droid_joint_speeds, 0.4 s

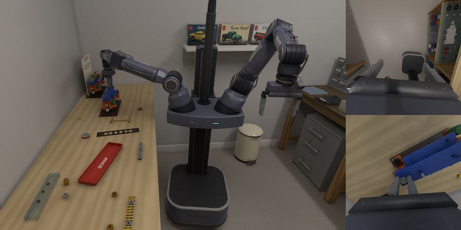R joints 94 51 -70 58 64 86 135, -217 -691 148, 0 0 -100, 98 -21 0, 20. L joints -7 23 0 78 -20 83 10, 494 237 321, 0 0 -100, 0 -100 0, 110. Torso joints 574. Base. Camera 1256 -120 697, -88 -6 -47, -7 100 1

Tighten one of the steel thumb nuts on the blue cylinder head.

[-0.01, 0.01, -0.04, 0.00, 0.03, 0.02, 0.65, 0.86, 0.00, 0.00, 0.00, 0.00, 0.00, 0.00, 0.00, 0.00, 0.000, 0.000, 0.000, 0.000]
